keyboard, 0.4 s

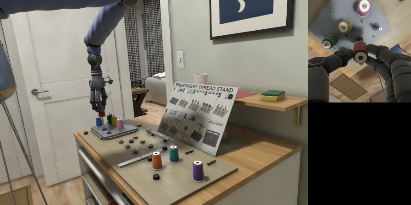R -317 258 1164, -1 100 -1, -21 -1 -98, 24, tips 0 -24 176, 15 22 177, -15 23 178. Camera 422, -2 21 98, 100 8 0

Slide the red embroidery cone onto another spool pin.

> d1 f11 s1 x15
